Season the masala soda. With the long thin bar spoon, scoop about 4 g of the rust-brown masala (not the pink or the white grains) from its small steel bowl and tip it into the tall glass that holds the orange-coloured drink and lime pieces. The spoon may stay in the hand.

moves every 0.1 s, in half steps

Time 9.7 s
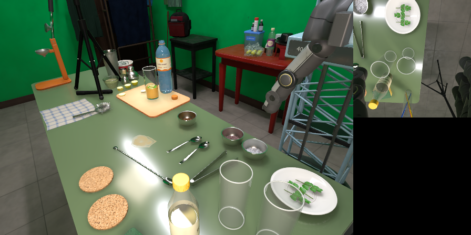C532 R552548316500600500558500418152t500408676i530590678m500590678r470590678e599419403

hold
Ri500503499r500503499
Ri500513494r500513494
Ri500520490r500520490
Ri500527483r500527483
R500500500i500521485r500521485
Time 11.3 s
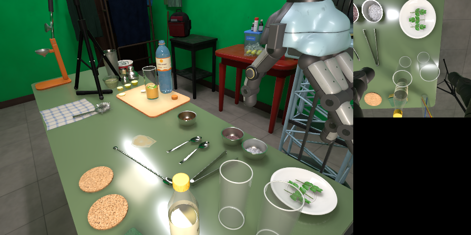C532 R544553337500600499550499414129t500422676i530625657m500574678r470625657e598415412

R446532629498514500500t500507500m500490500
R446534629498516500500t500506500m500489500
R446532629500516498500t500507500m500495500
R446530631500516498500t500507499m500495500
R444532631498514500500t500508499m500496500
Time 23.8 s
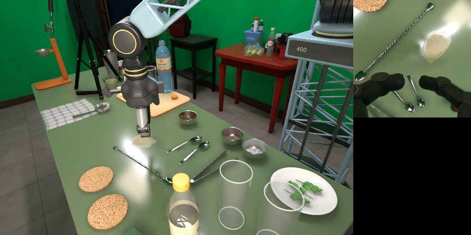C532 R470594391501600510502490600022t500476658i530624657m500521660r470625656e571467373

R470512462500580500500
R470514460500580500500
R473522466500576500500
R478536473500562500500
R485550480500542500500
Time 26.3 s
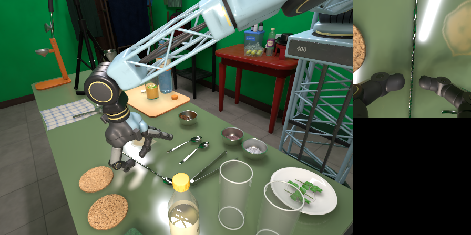C532 R462617380510599512565484574022t500476658i530625656m500521660r470625656e560499369

R500512500
R500512500
R500512500
R500512500
R500500500
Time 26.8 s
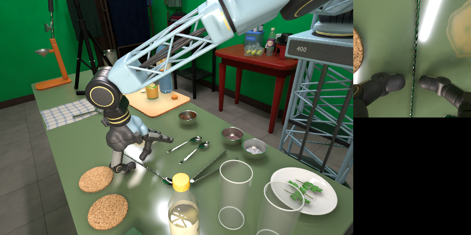C532 R462619379510599511565485575021t500477657i530625656m500521660r470625656e560501369

Rt500500501
hold
hold
hold
Rt500500501
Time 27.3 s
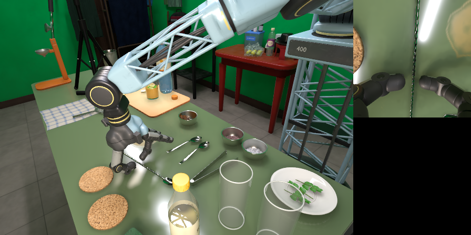C532 R462619380510599512565485575021t500477658i530625656m500521660r470625656e560501369

Rm500499500
Rt500504500m500496500
Rt500505500m500495500
Rm500495500
Rt500504500m500495500
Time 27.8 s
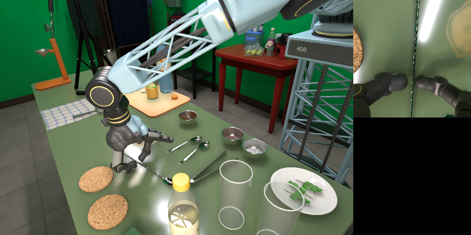C532 R462619380510599512565485574011t500481658i530625656m500516660r470625656e560501369

Rt500503500m500495500
Rt500503500m500495500
Rt500504500m500495500
Rt500504500m500495500
Rt500504500m500496500
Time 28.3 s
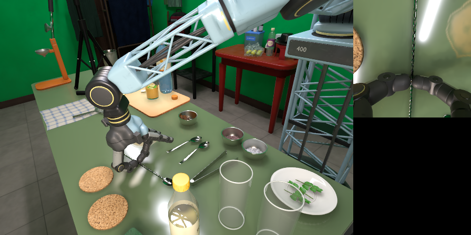C532 R462619380510599512565485574000t500486658i530625656m500509660r470625656e560501369

Rt500504500
R500502502t500505500
R500504502t500501498i500498502m500496498r500498502
Rt500504497i500494505m500490495r500494505
R500506500t500509494i500493506m500483490r500493506
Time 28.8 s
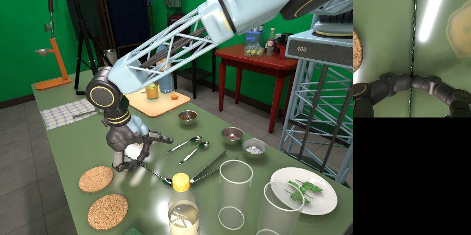C532 R462619380510599512565485575000t500488658i530621660m500508660r470622660e560501369

R500504500t500512492i500492506m500479486r500493506
Ri500492506r500492506
Ri500492506r500492506
Ri500492505r500492506
Ri500492505r500492505
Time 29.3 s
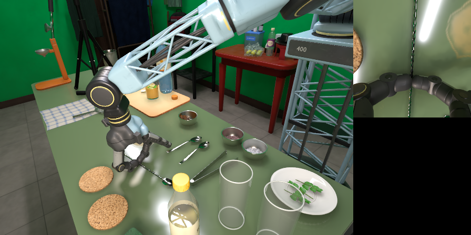C532 R462619380510599511565485575000t500488658i530609669m500508660r470611668e560501369

R500498500i500492505r500493504
R500490500i500492505
R500474500498492500500i500492505r500495503
R502456502496480503500t500513492i500493503r500494503
R509434505495460505500
